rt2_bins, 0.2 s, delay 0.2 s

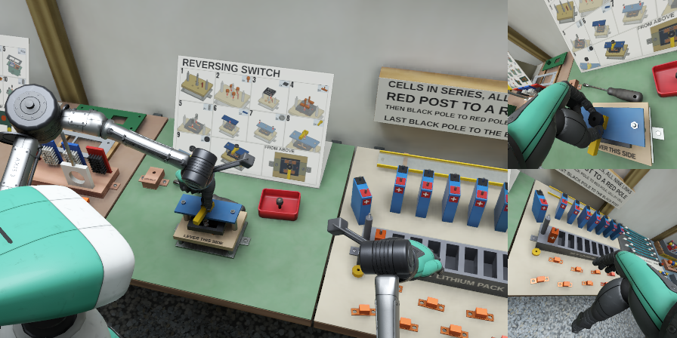R 534 -308 1069, 0 0 -100, 100 0 0, 96, tips 15 -12 123, 21 106 124, 4 106 125, -13 107 122, -28 104 102. L 502 179 979, -1 -1 -100, -50 -86 1, 11, tips 15 -28 124, 15 -64 125, 7 -44 66, -10 -41 58, -21 -41 53. Base. Camera -41 -550 1926, 50 52 -69, 68 -73 -5

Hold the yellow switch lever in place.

0 128 128 128 128 128 128 0 128 128 128 128 128 128 128 128 128 128 128 128 128 128 128 128 128 128 129 127 46 255 128 128 128 128 128 128 128 128 128 128 128 128 128 128 128 128 128 128
